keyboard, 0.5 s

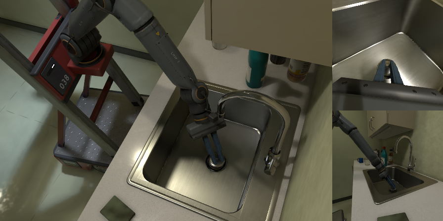R 51 1038 475, 24 79 -56, -92 0 -40, 17. Camera 1743, -11 82 56, 99 13 0

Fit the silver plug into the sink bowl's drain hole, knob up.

> f23 x17
